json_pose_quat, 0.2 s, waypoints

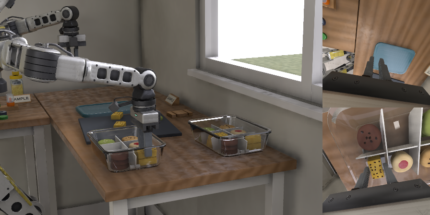R 342 -518 824, 0 0 -100, 14 99 0, 39. L 420 272 982, 0 0 -100, 99 -15 0, 15. Base. Camera -290 -1747 1268, 48 85 -22, 87 -49 -3
{"right": {"position": [0.342, -0.518, 0.824], "rotation": [0.001, -0.072, -0.997, -0.001], "gripper": 0.039}, "left": {"position": [0.420, 0.272, 0.982], "rotation": [0.000, 0.757, 0.654, 0.002], "gripper": 0.015}, "base": [0.000, 0.000, 0.000]}

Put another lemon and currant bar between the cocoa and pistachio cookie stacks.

{"right": {"position": [0.342, -0.518, 0.833], "gripper": 0.048}}
